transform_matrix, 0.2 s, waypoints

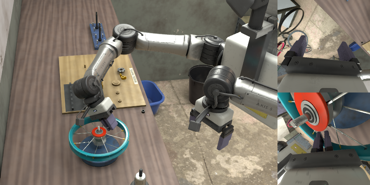R 561 -244 934, -26 53 -81, 31 -75 -59, 8. L 500 136 1140, 0 0 -100, 0 -100 0, 94. Base. Camera 1157 561 1830, -54 -60 -60, -77 64 5
right matrix: 0.914 0.311 -0.261 0.561 0.405 -0.748 0.526 -0.244 -0.032 -0.586 -0.810 0.934; gripper: 0.008
left matrix: 1.000 0.000 0.000 0.500 0.000 -1.000 -0.001 0.136 0.000 0.001 -1.000 1.140; gripper: 0.094
base: 0.000 0.000 0.000

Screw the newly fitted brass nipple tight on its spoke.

right matrix: 0.940 0.285 -0.185 0.561 0.331 -0.893 0.305 -0.242 -0.079 -0.348 -0.934 0.934; gripper: 0.009
